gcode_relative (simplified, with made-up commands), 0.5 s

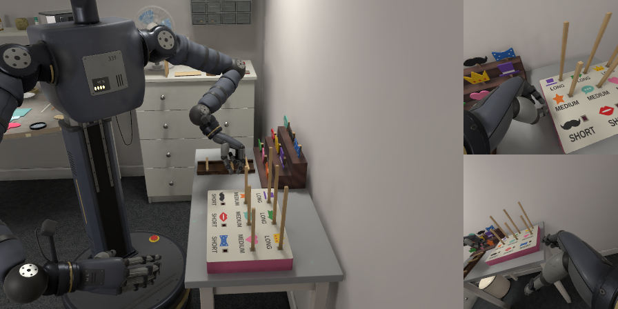R 545 -211 126, -39 80 -46, 88 47 8, 96, tips 15 -12 123, 21 106 124, 4 106 125, -13 107 122, -28 104 102. L 400 258 102, 38 -30 -87, -64 -77 -1, 0, tips 16 -37 124, 16 -58 124, 7 -44 74, -10 -40 66, -21 -39 59. Base. Camera 1164 -497 719, -64 62 -46, 70 71 -1

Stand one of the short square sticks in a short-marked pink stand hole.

T2 G91 G1 X-54.1 Y51.0 Z-18.5 A13.0 B15.1 C1.0 S2.7
T2 M100 (thumb) -1.2 5.4 1.8
T2 M100 (index) -1.2 -3.8 2.0
T2 M100 (middle) 0.5 0.1 1.4
T2 M100 (ring) 0.0 0.4 1.6
T2 M100 (little) -0.9 0.1 1.4
